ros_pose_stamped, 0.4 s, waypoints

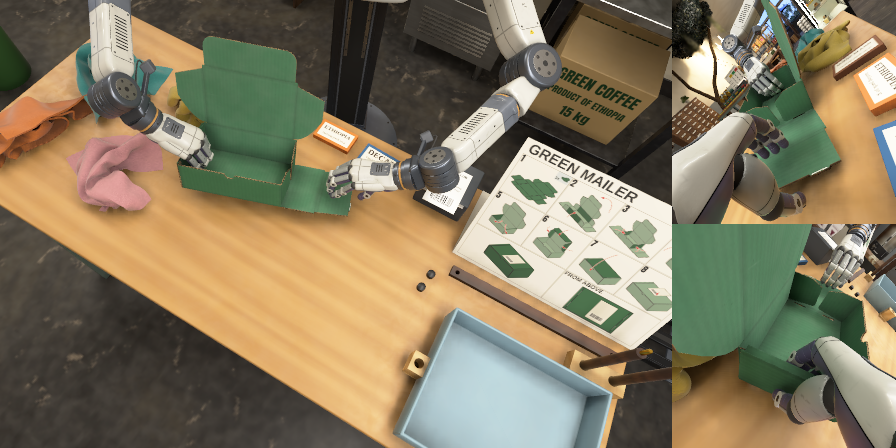R 543 -347 41, -5 -3 -100, 8 100 -3, 4, tips 16 43 123, 22 61 125, 4 62 124, -12 62 120, -27 65 109. L 584 15 42, 7 -38 -92, 13 92 -37, 58, tips 15 -10 124, 21 -83 126, 4 -83 125, -13 -84 122, -27 -82 111. Base. Camera 1080 -24 884, -43 2 -90, -10 99 7
right_pose: {position: {x: 0.5428, y: -0.3473, z: 0.0412}, orientation: {x: -0.039, y: -0.999, z: 0.016, w: 0.026}}
right_gripper: {position: 0.0038}
right_thumb: {thumb_x: 0.0160, thumb_y: 0.0430, thumb_z: 0.1225}
right_index: {index_x: 0.0224, index_y: 0.0612, index_z: 0.1250}
right_middle: {middle_x: 0.0045, middle_y: 0.0622, middle_z: 0.1241}
right_ring: {ring_x: -0.0124, ring_y: 0.0624, ring_z: 0.1197}
right_little: {little_x: -0.0272, little_y: 0.0647, little_z: 0.1086}
left_pose: {position: {x: 0.5838, y: 0.0155, z: 0.0418}, orientation: {x: 0.058, y: 0.978, z: -0.193, w: 0.046}}
left_gripper: {position: 0.0578}
left_thumb: {thumb_x: 0.0150, thumb_y: -0.0104, thumb_z: 0.1243}
left_index: {index_x: 0.0208, index_y: -0.0831, index_z: 0.1256}
left_middle: {middle_x: 0.0041, middle_y: -0.0835, middle_z: 0.1253}
left_ring: {ring_x: -0.0125, ring_y: -0.0839, ring_z: 0.1217}
left_little: {little_x: -0.0268, little_y: -0.0820, little_z: 0.1111}
base: {forward: 0.0000, left: 0.0000, turn_left: 0.000}

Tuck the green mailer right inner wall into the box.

right_pose: {position: {x: 0.5427, y: -0.3473, z: 0.0413}, orientation: {x: -0.039, y: -0.999, z: 0.016, w: 0.026}}
right_gripper: {position: 0.0000}
right_thumb: {thumb_x: 0.0168, thumb_y: 0.0641, thumb_z: 0.1120}
right_index: {index_x: 0.0199, index_y: 0.0429, index_z: 0.1176}
right_middle: {middle_x: 0.0046, middle_y: 0.0563, middle_z: 0.1217}
right_ring: {ring_x: -0.0122, ring_y: 0.0600, ring_z: 0.1185}
right_little: {little_x: -0.0272, little_y: 0.0646, little_z: 0.1086}
left_pose: {position: {x: 0.5861, y: -0.0010, z: 0.0317}, orientation: {x: 0.060, y: 0.978, z: -0.192, w: 0.043}}
left_gripper: {position: 0.0580}
left_thumb: {thumb_x: 0.0151, thumb_y: -0.0102, thumb_z: 0.1243}
left_index: {index_x: 0.0215, index_y: -0.0833, index_z: 0.1256}
left_middle: {middle_x: 0.0041, middle_y: -0.0831, middle_z: 0.1246}
left_ring: {ring_x: -0.0126, ring_y: -0.0837, ring_z: 0.1217}
left_little: {little_x: -0.0280, little_y: -0.0860, little_z: 0.1095}
base: {forward: 0.0001, left: -0.0002, turn_left: 0.000}
